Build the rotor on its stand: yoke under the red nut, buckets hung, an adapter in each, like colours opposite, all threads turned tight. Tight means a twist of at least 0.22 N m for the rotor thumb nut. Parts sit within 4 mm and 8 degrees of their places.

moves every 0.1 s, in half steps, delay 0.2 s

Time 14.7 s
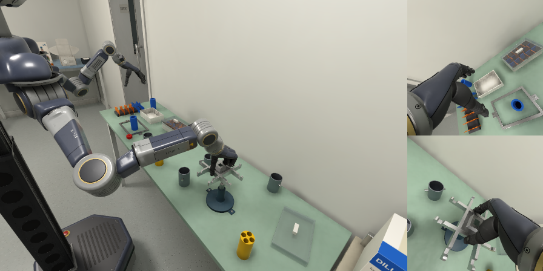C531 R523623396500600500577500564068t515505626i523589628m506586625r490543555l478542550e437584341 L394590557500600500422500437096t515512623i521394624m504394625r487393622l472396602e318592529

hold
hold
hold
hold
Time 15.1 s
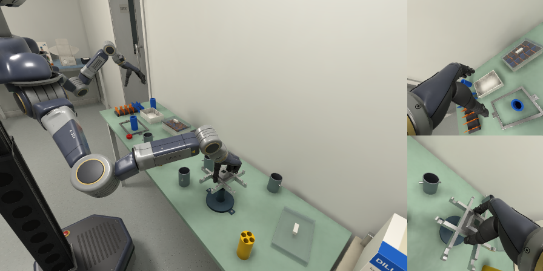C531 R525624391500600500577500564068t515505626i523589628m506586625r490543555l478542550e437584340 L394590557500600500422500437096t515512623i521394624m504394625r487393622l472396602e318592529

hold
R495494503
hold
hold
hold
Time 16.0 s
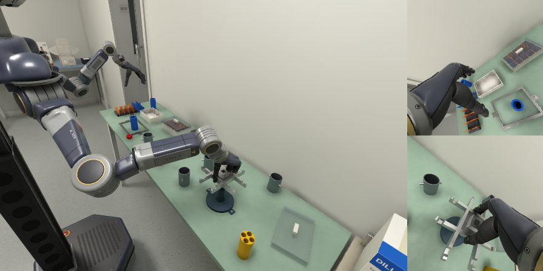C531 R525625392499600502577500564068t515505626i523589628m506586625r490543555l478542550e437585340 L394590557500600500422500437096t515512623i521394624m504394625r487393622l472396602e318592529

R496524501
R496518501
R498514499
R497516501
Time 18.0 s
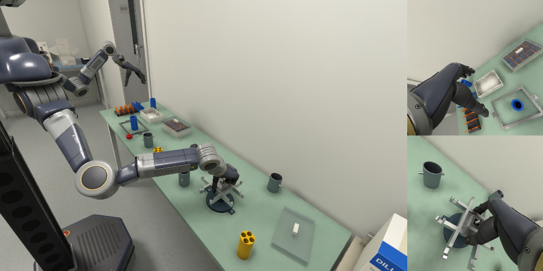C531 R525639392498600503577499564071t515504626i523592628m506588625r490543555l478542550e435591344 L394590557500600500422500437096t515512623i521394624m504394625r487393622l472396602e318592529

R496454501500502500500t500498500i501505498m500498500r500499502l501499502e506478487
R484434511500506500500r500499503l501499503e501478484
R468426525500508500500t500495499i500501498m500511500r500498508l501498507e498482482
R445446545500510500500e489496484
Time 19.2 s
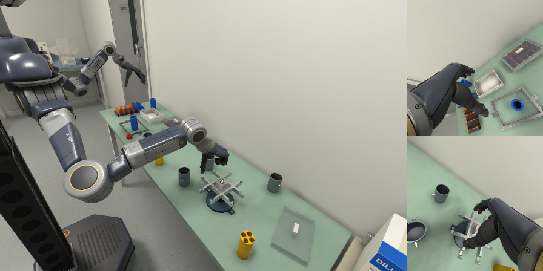C531 R514622401499600503581499559082t515498625i523595625m506596625r490541566l479539559e433587338 L394590557500600500422500437096t515512623i521394624m504394625r487393622l472396602e318592529

R452470541500506500500t500503500i500495500m500495500
R433484555498506499500t500503500i500497500m500497500e497504501
R423496565498508499500e498510506
R420504568500508500500t500503500e502516513
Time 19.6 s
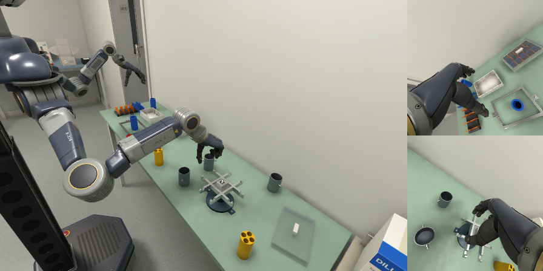C531 R508615407499600503583499556059t515509625i523583625m506583626r490541566l479539559e434586338 L394590557500600500422500437096t515512623i521394624m504394625r487393622l472396602e318592529

R417506569500506500500t500501500i500498500m500498500e506518519
R417504569500506500500i500499500m500499500e512516527
R420504568500508500500t500502500i500499500m500498500e518514536
R420504568499508502500t500501500i500501500m500501500e523512544
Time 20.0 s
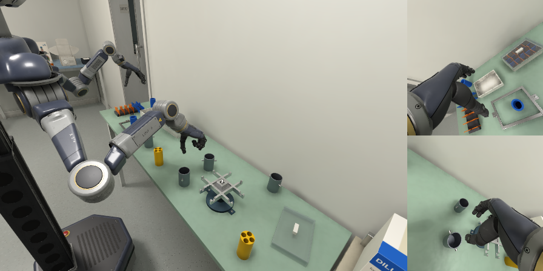C531 R490616423500600502586499551055t515511625i523581625m506581626r490541566l479539559e433589340 L394590557500600500422500437096t515512623i521394624m504394625r487393622l472396602e318592529

R417504569499506502500m500501500e527512551
R417504569500506500500e531512559
R420504568500508500500e532510568
R420504568499508502500e531508578
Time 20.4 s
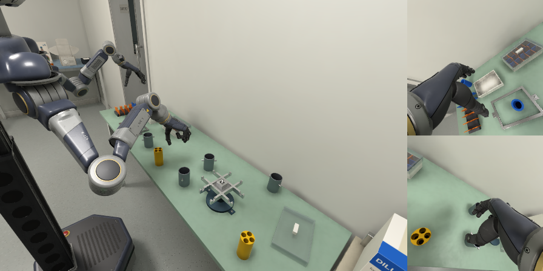C531 R472617438500600502589499546055t515512625i523581625m506581626r490541566l479539559e438592349 L394590557500600500422500437096t515512623i521394624m504394625r487393622l472396602e318592529

R418504567499506502500e527508587
R418504567500506500500e523506594
R418504567500508500500e516504603
R419504565500508500500e506504608
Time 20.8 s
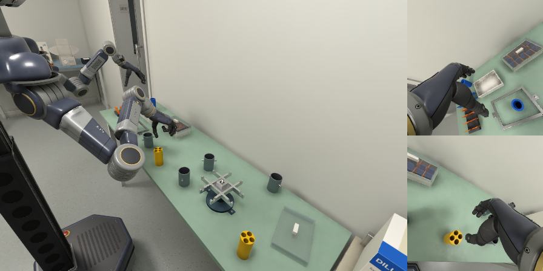C531 R455618453500600501591500541055t515512625i523581625m506582626r490541566l479539559e444594366 L394590557500600500422500437096t515512623i521394624m504394625r487393622l472396602e318592529

R419504565500506500500e497502609
R418504567500506500500e488500610
R420504568500506500500e477498611
R418504567500506500500e470496606
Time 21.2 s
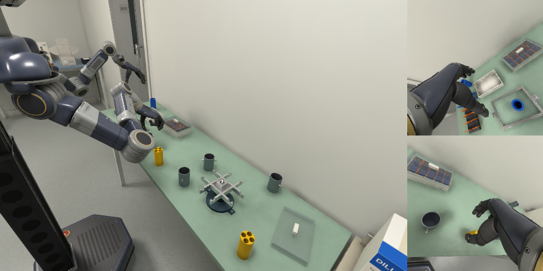C531 R437619469500600501593499536055t515512625i523581625m506582626r490541566l479539559e446595390 L394590557500600500422500437096t515512623i521394624m504394625r487393622l472396602e318592529

R419502565500506500500e461492603
R419502565500506500500e457486597
R419504565500506500500e456474593
R417504565502506501500e451468589
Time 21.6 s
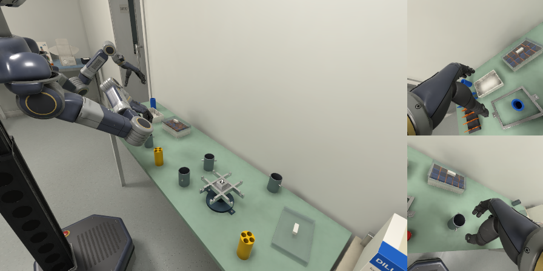C531 R419620484501600501595499531055t515512625i523581625m506582626r490541566l479539559e439594414 L394590557500600500422500437096t515512623i521394624m504394625r487393622l472396602e318592529

R419504565502508501500e443472582
R422516562499508502500
R428534556499508502500
R446562541502508501500
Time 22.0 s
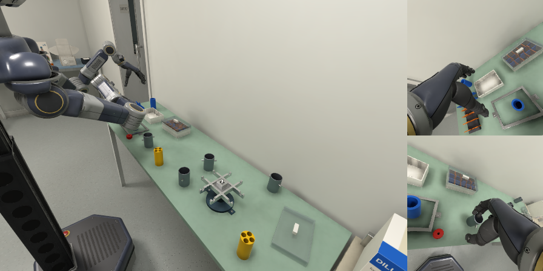C531 R401622499501600500597499525055t515512625i523581625m506582626r490541566l479539559e428588434 L393590557500600500422500437096t515512623i521394624m504394625r487393622l472396602e318592529

R469586523502508501500
R487594508502506501500e472526497
R498588499502506501500e481524494
R501570496
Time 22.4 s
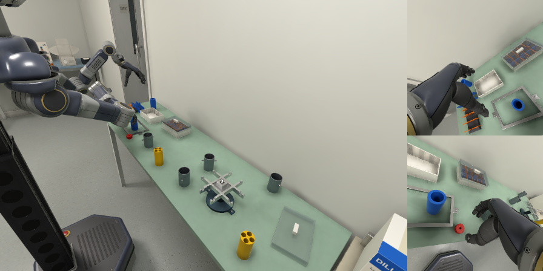C531 R391637508500600500598500519055t515512625i523581625m506582626r490541566l479539559e414591442 L393590557500600500422500437096t515512623i521394624m504394625r487393622l472396602e318592529

R501550498500502500500
R499526497500502500500
hold
hold
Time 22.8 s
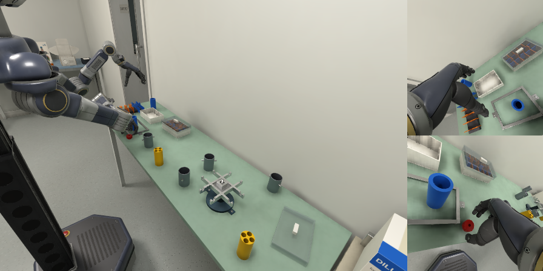C531 R391652508500600499599500516055t515512625i523581625m506582626r490541566l479539559e410595440 L394590557500600500422500437096t515512623i521394624m504394625r487393622l472396602e318592529

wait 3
R501500496
hold
R501500496
hold
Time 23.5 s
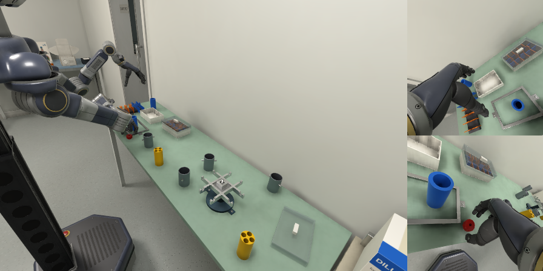C531 R391652508500600500599500516055t515512625i523581625m506582626r490541566l479539559e410596440 L393590557500600500422500437096t515512623i521394624m504394625r487393622l472396602e318592529

hold
R499512496
R499524496
R499526497
R501520498
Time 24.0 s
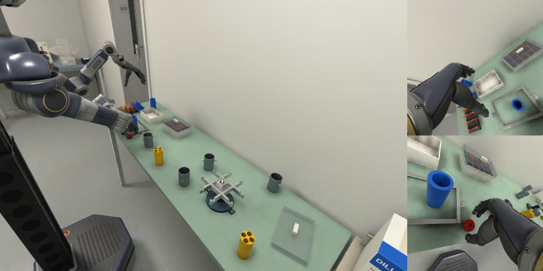C531 R391653507500600500599500516055t515512625i523581625m506582626r490541566l479539559e410596439 L393590557500600500422500437096t515512623i521394624m504394625r487393622l472396602e318592529

R501510496
hold
hold
Rt500504500i500496500m500495500
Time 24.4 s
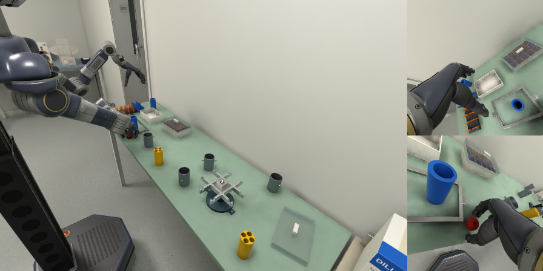C531 R391658507500600500599500516055t515512625i523581625m506582626r490541566l479539559e409598439 L393590557500600500422500437096t515512623i521394624m504394625r487393622l472396602e318592529

Rt500512500i500488500m500488500
Ri500488500m500488500
Rt500511500i500488500m500487500
Ri500495500m500494500
Rt500501499i500499499m500499499
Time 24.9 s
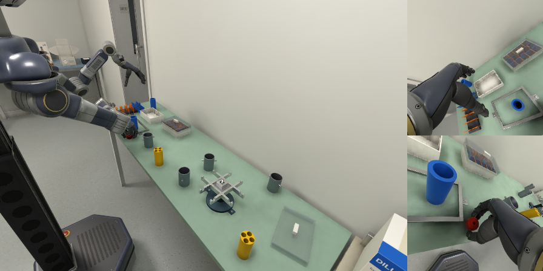C531 R391658507500600500599500516035t515521625i523571625m506571626r490541566l479539559e409598439 L393590557500600500422500437096t515512623i521394624m504394625r487393622l472396602e318592529

R499500497t501514496i499495498m500495497r500500498l500500499
Rt502525492i499489497m500490495r500500497l500500497
R499496497t503531489i498485496m499486494r500500497l501500497
R501478498500498500500i498484495r500500497
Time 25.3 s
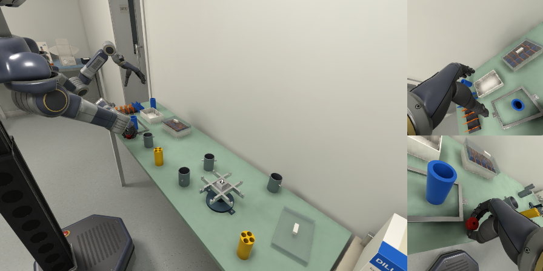C531 R391658507500600500599500516030t515523625i524569625m506568625r490541566l479539559e409598439 L393590557500600500422500437096t515512623i521394624m504394625r487393622l472396602e318592529

R501456498500496500500i498483495m499485494r500500497l501501498
R501430498500496500500t502529490r500500497l500500498e520476509
R499410497500494500500r500500497l500500498e525466513
R502398494500492500500r500500497l500500498e526466511
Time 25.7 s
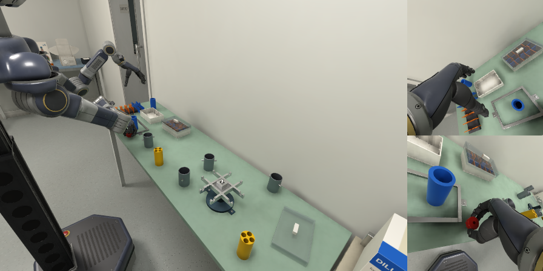C531 R391653507500600500598500517027t516526624i524569625m506567625r490541562l479540556e410597439 L393590557500600500422500437096t515512623i521394624m504394625r487393622l472396602e318592529

R510396489500492500500e529466508
R528406474500492500500r500501498l500501498e544472494
R548424457500490500500e557484475
R566452442500490500500e567498451
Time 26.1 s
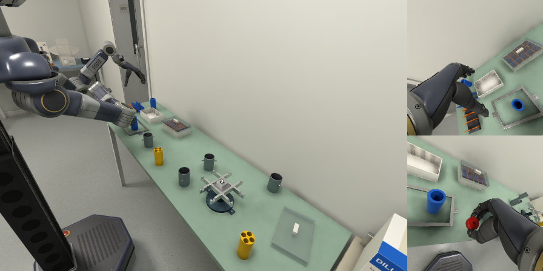C531 R392632507500600500597500523027t515525624i524568625m505567625r490540558l479540553e416589441 L393590557500600500422500437096t515512623i521394624m504394625r487393622l472396602e318592529

R576478433500492500500r499501499l500501499e571508433
R581494428498492499500e567514421
R581500428498492499500e561514413
R581500428500494500500m500486495r500501499e557512405
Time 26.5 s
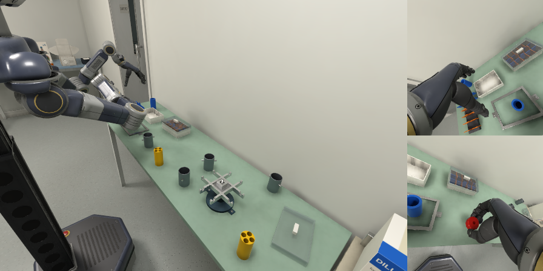C531 R406621495500600501596500529027t515525624i524568625m505567625r490541557l478541552e431588431 L394590557500600500422500437096t515512623i521394624m504394625r487393622l472396602e318592529

R581500430500494500500e549510400
R581500428500492500500e540506395
R581502428500492500500e533502389
R581502428500494500500e523500388
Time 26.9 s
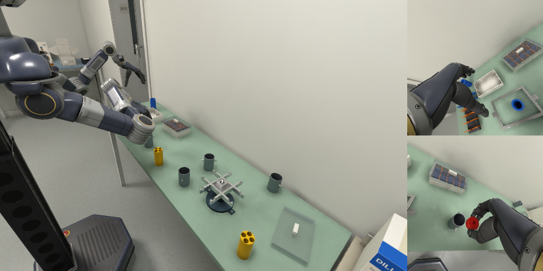C531 R424621480500600500594500535027t515525624i524568625m506567625r490543556l478542551e443591410 L393590557500600500422500437096t515512623i521394624m504394625r487393622l472396602e318592529

R581500428498494499500e513496386
R581500428498494499500e502494387
R581498428501494498500e492494387
R579498428501492498500e484492391
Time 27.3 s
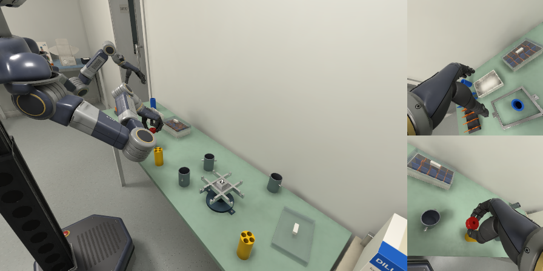C531 R442621464500600500591500540027t515525624i524568625m506567625r490543556l478542551e449592384 L394590557500600500422500437096t515512623i521394624m504394625r487393622l472396602e318592529

R579500428500492500500e477488399
R581500428500494500500e472488408
R581500428500494500500e470486420
R579500428500492500500e469486428
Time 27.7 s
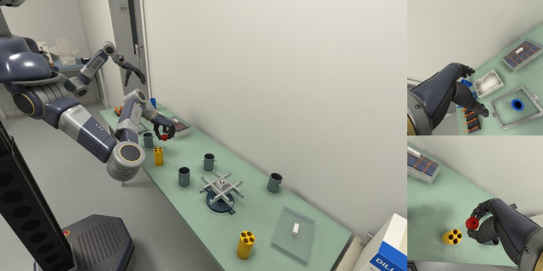C531 R460621449500600500589500546027t515525624i524568625m506567625r490543556l478542551e445590360 L394590557500600500422500437096t515512623i521394624m504394625r487393622l472396602e318592529

R579498428500492500500e470486439
R579498428501494498500e472484451
R579500428501494498500e476482458
R579500428500492500500
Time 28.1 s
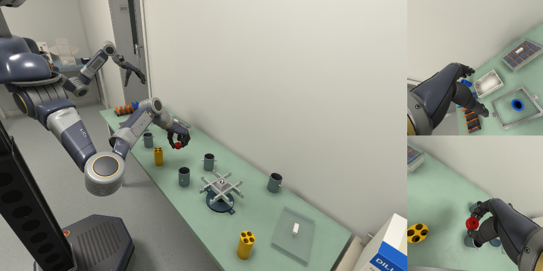C531 R478622433500600500586500551027t515525624i524568625m506567625r490543556l478542551e438587344 L394590557500600500422500437096t515512623i521394624m504394625r487393622l472396602e318592529

R577500429500492500500
R577500429501492498500
R579498430501492498500e501482490
R579498428498494499500e510480497
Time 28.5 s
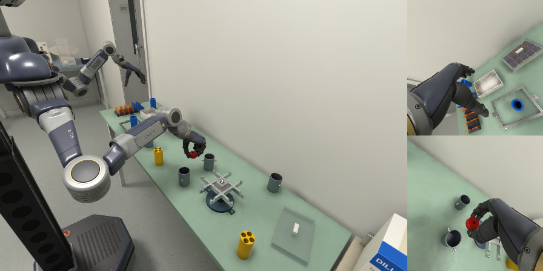C531 R496622417500600500583500555027t515525624i524568625m506567625r490543556l478542551e434583336 L394590557500600500422500437096t515512623i521394624m504394625r487393622l472396602e318592529

R577498429498494499500e513484504
R571500435501492498500e516488510
R562500441501492498500
R541508459
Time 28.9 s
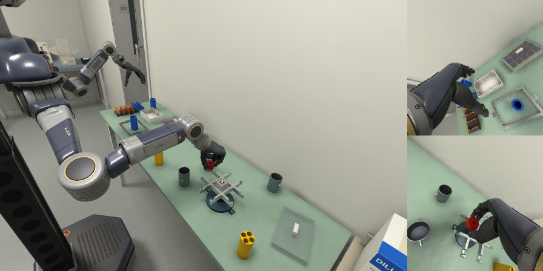C531 R514622401500600500580500560027t515525624i524568625m506567625r490543556l478542551e435580335 L394590557500600500422500437096t515512623i521394624m504394625r487393622l472396602e318592529

R522514478498496499500
R508510490
hold
hold
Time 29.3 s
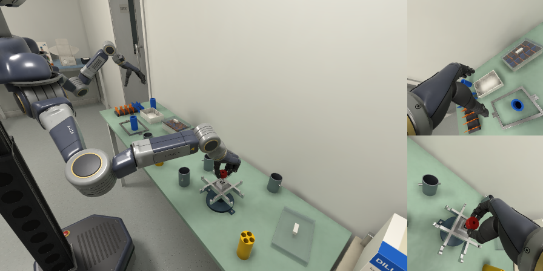C531 R525624392500600500577500563027t515525624i524568625m506567625r490543556l478542551e437579337 L394590557500600500422500437096t515512623i521394624m504394625r487393622l472396602e318592529

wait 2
R497498501
R497498503
hold
R496498501
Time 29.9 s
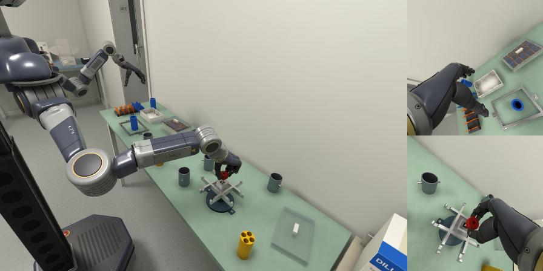C531 R525624391500600500577500563027t515525624i524568625m506567625r490543556l478542551e437579338 L394590557500600500422500437096t515512623i521394624m504394625r487393622l472396602e318592529

hold
hold
R498504499502500501500
R498508499
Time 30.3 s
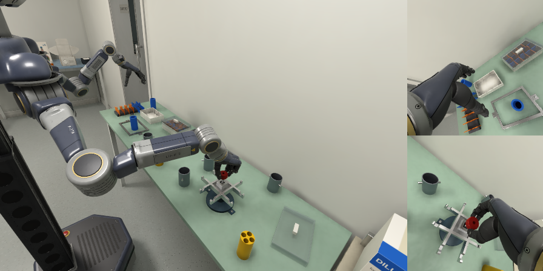C531 R525624392500600500577500563027t515525624i524568625m506567625r490543556l478542551e437579338 L394590557500600500422500437096t515512623i521394624m504394625r487393622l472396602e318592529

R498510499
R496510499
R496510499
R496512499
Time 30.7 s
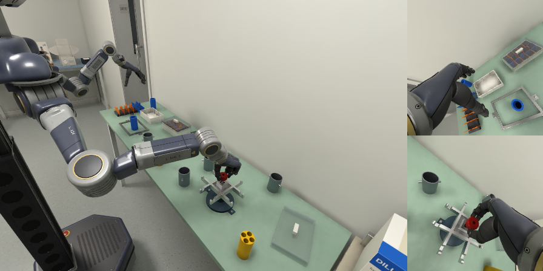C531 R525627392500600500577500563027t515525624i524568625m506567625r490543556l478542551e437580338 L394590557500600500422500437096t515512623i521394624m504394625r487393622l472396602e318592529

R496512499
R496510499500504500500
R496504499500516500500
R496500501500528500500t502529490i497482495m500485494e496494492
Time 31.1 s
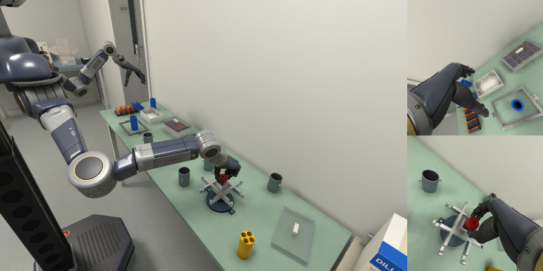C531 R525629392500600501578500563027t515525624i524568625m506567625r490543556l478542551e437582338 L394590557500600500422500437096t515512623i521394624m504394625r487393622l472396602e318592529

R494500498500536500500
R494498498500540500500
R496500499500540500500
R496500499500538500500
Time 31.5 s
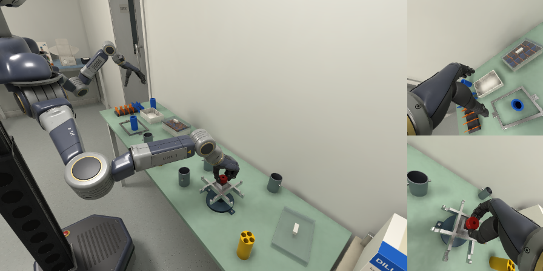C531 R525630392500600501589499545028t514526624i523568625m506567625r490543556l478542551e436581337 L394590557500600500422500437096t515512623i521394624m504394625r487393622l472396602e318592529

R494498498500538500500
R496500499499536502500t503528491i498483495m499486495
R496500499499522502500e510494508
R496498499
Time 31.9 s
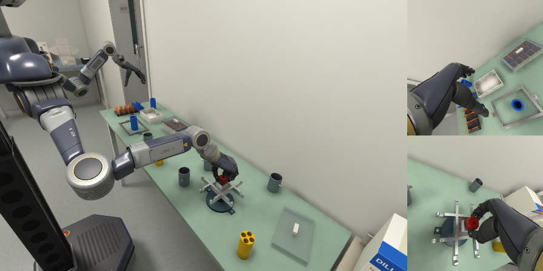C531 R525630392501600501598499517028t514525624i523568626m506567625r490543556l478542551e436582337 L394590557500600500422500437096t515512623i521394624m504394625r487393622l472396602e318592529

R496498499498502499500
Rt504527491
hold
Rt503520494i499488496m500490496
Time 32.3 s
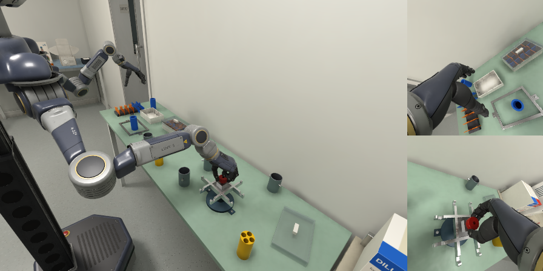C531 R525629392501600501599499511028t514525624i523568626m506567625r490543556l478542551e437582338 L394590557500600500422500437096t515512623i521394624m504394625r487393622l472396602e318592529

R496498501t500507499i500496499m500496499
R493496502t499499500i500501500m500501500
R491496501t499498500i499502500m500502500
R487496500t500497500i499502500m500502500
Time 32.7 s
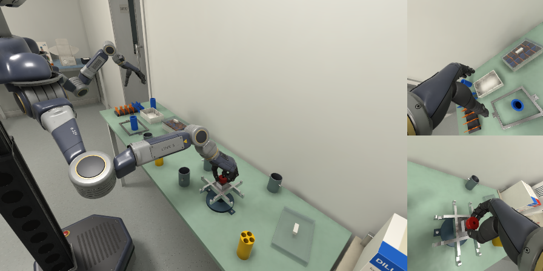C531 R525629392501600500599499510029t515525624i523569625m506568626r490543556l478542551e437582338 L394590557500600500422500437096t515512623i521394624m504394625r487393622l472396602e318592529

R477496492500498500500t500496500i500503500m500503500
R472498484t500489500i500509500m500510499r500500503l500498504
R475498475499496502500i500508499m500509498r500499504l500499503
R479498468499494502500t501493500m501506498r500498507l501498505
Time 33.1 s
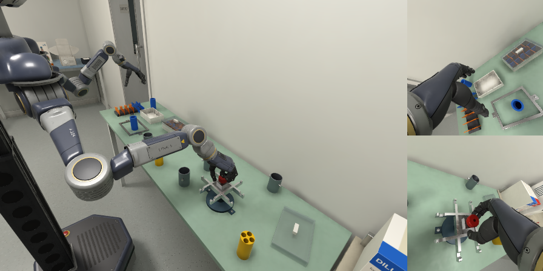C531 R522629391501600500599499511043t514521624i524580626m506577627r490543556l478542551e435582337 L394590557500600500422500437096t515512623i521394624m504394625r487393622l472396602e318592529

R475498466500494500500i499497499m501502499r500499504l500500503
R469500473500492500500i499492500m500498500r500501503l500500503
R460498487500492500500i500489500r500500502l500500502e474500478
R457498502500492500500i501488500r500500502
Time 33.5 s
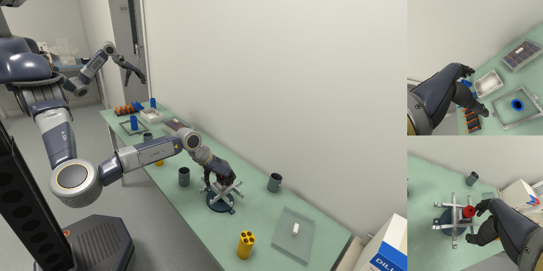C531 R518629384501600500599499515061t515512624i523592625m507584625r490541563l478540556e430583332 L394590557500600500422500437096t515512623i521394624m504394625r487393622l472396602e318592529

R462498525500490500500i501490500l501500501
R471498541500490500500r500499501l501500501
R486498548500492500500i500500501r500499501
R496500549501492503500i500503501r500499501
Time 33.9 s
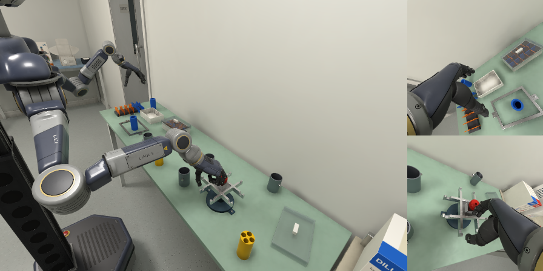C531 R510629386501600500598499521054t515512624i524579625m506582625r490541565l478540558e425584329 L394590557500600500423500437096t515512623i521394624m504394625r487393622l472396602e318592529

R512502544501490503500m502504501l500499501
R531506527499490502500m502505502
R540506507500492500500m502507502e528484516
R542504489500492500500m501508502e523484512
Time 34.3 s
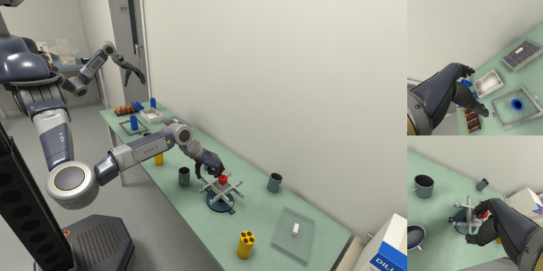C531 R511629395501600500596499527052t515512624i524581626m506576624r490540566l479539559e429585332 L393590557500600500422500437096t515512623i521394624m504394625r487393622l472396602e318592529

R536500470500492500500m500507501e511488504
R529498453500494500500
R520498441500496500500m498501500
R509498442500494500500m497495499
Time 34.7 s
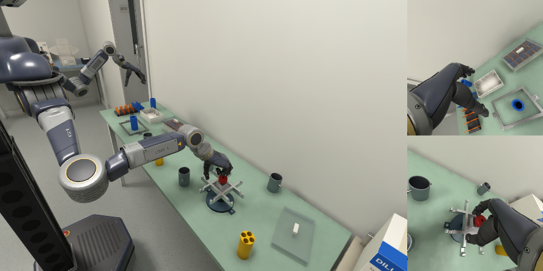C531 R519629394500600500594500533057t515512624i524581626m509587626r490540566l479539560e433582335 L394590557500600500423500437096t515512623i521394624m504394625r487393622l472396602e318592529

R493498447500494500500m497494499
R475498456500494500500i498489500m499496499
R461498472500494500500i499485500m500497500
R455498491500492500500i500485499e473502480
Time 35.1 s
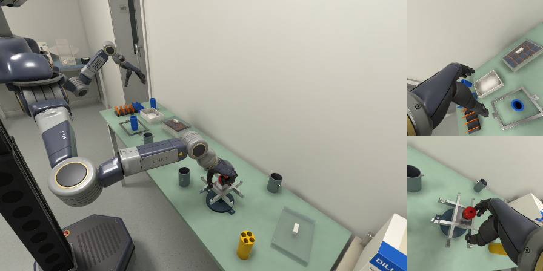C531 R520629383500600501593500538061t515512624i524592625m506584625r490540566l479539560e430582332 L394590557500600500422500437096t515512623i521394624m504394625r487393622l472396602e318592529

R457498515500490500500i500490499
R466498531500492500500i501500500
R477500543499492502500i501505501
R486500546499492502500
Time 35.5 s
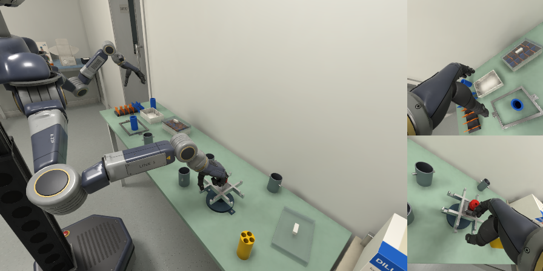C531 R511629383500600501590499543052t515512624i523575624m506581626r490540566l479539560e424583327 L393590556500600500423500437096t515512623i521394624m504394625r487393622l472396602e318592529

R504502546500492500500m502505500
R524504536500492500500m502508501
R536504519499490502500m501509501
R542504500499492502500m500509501
